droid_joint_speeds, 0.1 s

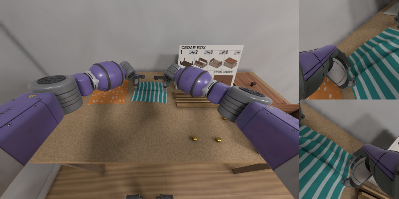R joints 91 19 -77 59 39 -57 54, 687 -106 46, 0 0 -100, 100 -7 0, 35, tips 15 22 124, 21 72 125, 4 71 125, -13 73 122. L joints 99 17 -92 51 56 -45 45, 703 92 49, 1 0 -100, -100 8 -1, 36, tips 15 -21 124, 21 -72 125, 4 -72 125, -13 -73 122. Torso joints 441. Base. Head 0 49. Camera 160 0 522, 66 0 -75, 0 -100 0

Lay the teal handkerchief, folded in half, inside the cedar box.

[-0.10, -0.10, 0.00, -0.24, -0.06, 0.18, -0.04, 0.64, 0.000, 0.000, 0.000, 0.000, 0.000, 0.000, 0.000, 0.000, 0.000, 0.000, 0.000, 0.000, -0.13, -0.14, 0.03, -0.30, -0.01, 0.17, -0.11, 0.63, 0.000, 0.000, 0.000, 0.000, 0.000, 0.000, 0.000, 0.000, 0.000, 0.000, 0.000, 0.000, 0.000, 0.000, 0.000, 0.00, 0.00, 0.00]
